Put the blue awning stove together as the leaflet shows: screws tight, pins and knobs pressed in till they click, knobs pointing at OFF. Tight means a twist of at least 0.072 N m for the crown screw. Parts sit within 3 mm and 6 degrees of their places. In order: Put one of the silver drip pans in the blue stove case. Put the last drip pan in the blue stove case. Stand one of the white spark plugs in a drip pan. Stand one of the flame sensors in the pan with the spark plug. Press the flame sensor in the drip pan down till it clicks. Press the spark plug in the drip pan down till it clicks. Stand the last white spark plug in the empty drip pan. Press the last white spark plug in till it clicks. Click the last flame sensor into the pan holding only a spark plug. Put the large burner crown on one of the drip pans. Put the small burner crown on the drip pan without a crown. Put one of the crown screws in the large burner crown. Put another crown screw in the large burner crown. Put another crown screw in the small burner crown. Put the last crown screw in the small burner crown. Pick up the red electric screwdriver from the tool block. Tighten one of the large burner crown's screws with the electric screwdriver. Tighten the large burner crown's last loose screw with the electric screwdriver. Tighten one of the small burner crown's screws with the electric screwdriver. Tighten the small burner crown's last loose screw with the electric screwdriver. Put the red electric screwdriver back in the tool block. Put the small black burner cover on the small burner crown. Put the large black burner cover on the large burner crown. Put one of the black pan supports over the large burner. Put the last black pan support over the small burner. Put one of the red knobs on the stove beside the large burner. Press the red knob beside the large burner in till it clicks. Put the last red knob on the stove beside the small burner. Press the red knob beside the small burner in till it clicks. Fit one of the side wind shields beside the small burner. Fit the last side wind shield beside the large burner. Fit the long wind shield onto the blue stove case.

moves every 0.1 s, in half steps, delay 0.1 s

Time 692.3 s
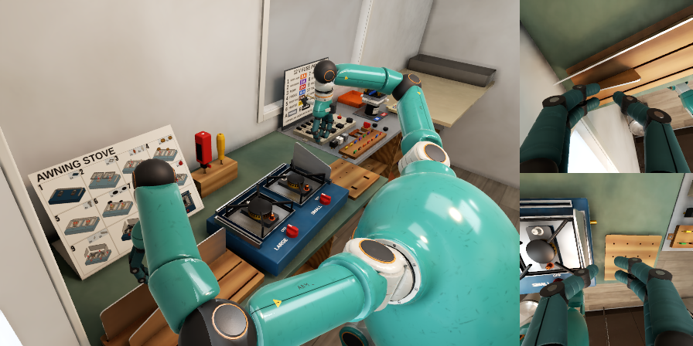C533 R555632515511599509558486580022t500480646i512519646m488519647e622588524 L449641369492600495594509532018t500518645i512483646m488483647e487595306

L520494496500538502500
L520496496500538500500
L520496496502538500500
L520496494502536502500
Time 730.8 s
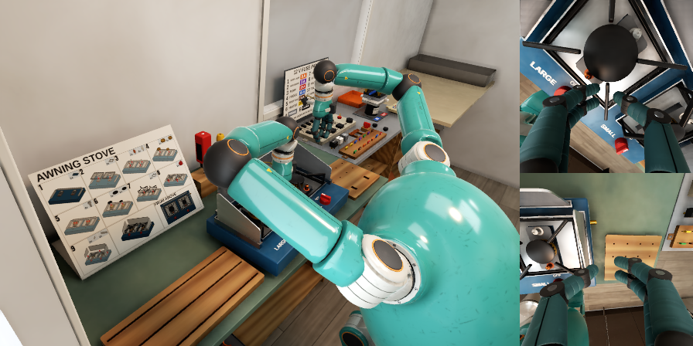C533 R555632515511599509558486580022t500480646i512519646m488519647e622588524 L517655451500600500484500599018t500518646i512483647m488483647e484582385

L500500500
hold
Lt500496500i500504500m500504500
Lt500495500i500505500m500505500
Lt500495500i500505500m500505500
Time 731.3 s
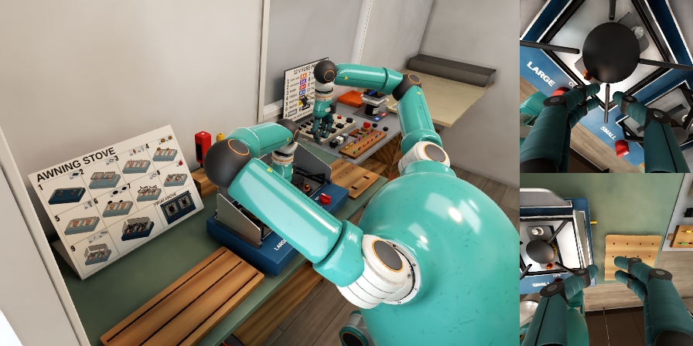C533 R555632515511599509558486580022t500480646i512519646m488519647e622588524 L517656451500600500484500599015t500517646i512484647m488484647e484582385

Lt500495500i500505500m500505500
Lt500495500i500505500m500505500
Lt500495500i500505500m500505500
Lt500500499i500505500m500505500
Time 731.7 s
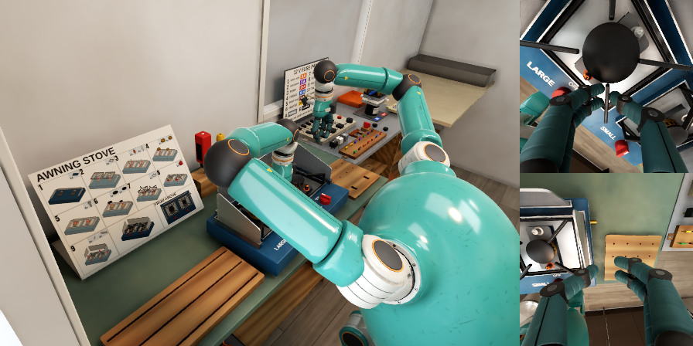C533 R555632515511599509558486580022t500480646i512519646m488519647e622588524 L517656451500600500484500599004t500512646i512490647m488490647e484582385

Lt500498499i500501499m500501499
Lt500488494i500507496m500507496
Lt500478489i500514493m500514493
Lt500473484i500519490m500519490
Lt500474485
Lt500475486
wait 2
L500498500
L500498502
L502500504
